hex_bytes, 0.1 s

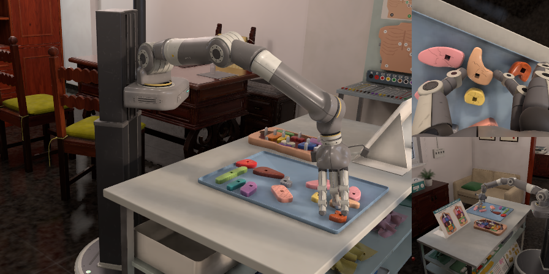R 426 601 1286, 23 97 -10, -38 0 -93, 57, tips 0 -42 176, 30 119 162, 0 39 178, -30 123 159. Base. Camera 1450, 1 31 95, 100 -4 0

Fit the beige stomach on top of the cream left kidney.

8047FB7D2800800800BA380080E7FF8007D581B8007E57FE8007E4813800800800
